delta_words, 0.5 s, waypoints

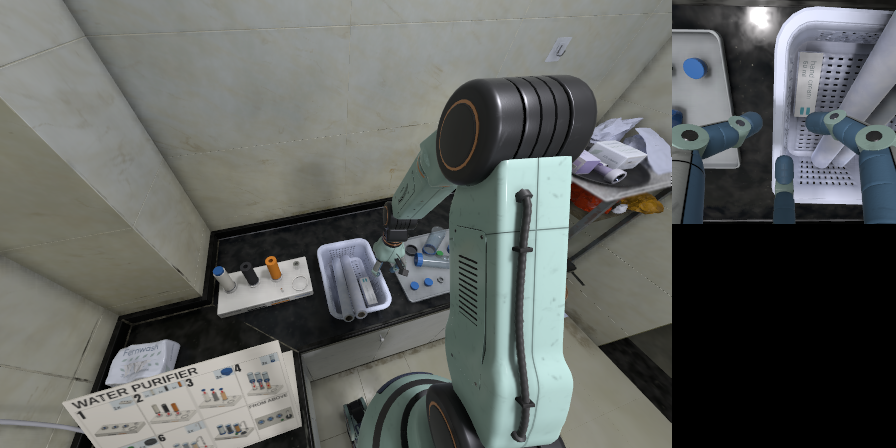R 161 661 404, -1 100 0, -97 -1 24, 44, tips 0 -30 147, 26 15 147, -26 15 146. Base. Head -16 48. Camera 827, 0 74 67, 100 0 0

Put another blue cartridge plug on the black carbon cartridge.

R right 131 down 35 away 3 tipright 1t500501500i500500500m500499500 B500500500
